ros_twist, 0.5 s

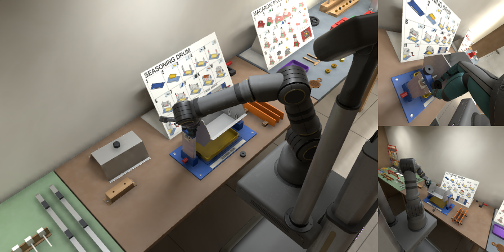R 377 199 189, 0 1 -100, 40 -92 -1, 9, tips 12 24 104, 13 54 105, 6 38 53. Base. Camera -241 804 1116, 50 -48 -72, -69 -72 -1

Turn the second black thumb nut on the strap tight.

twist: {linear: {x: -0.001, y: 0.000, z: -0.002}, angular: {x: 0.01, y: 0.00, z: -2.01}}
gripper: {position: 0.000}
thumb: {thumb_x: 0.000, thumb_y: 0.000, thumb_z: 0.000}
index: {index_x: 0.000, index_y: 0.000, index_z: 0.000}
middle: {middle_x: 0.000, middle_y: 0.000, middle_z: 0.000}
cmd_vel: {linear: {x: 0.000, y: 0.000}, angular: {z: 0.000}}
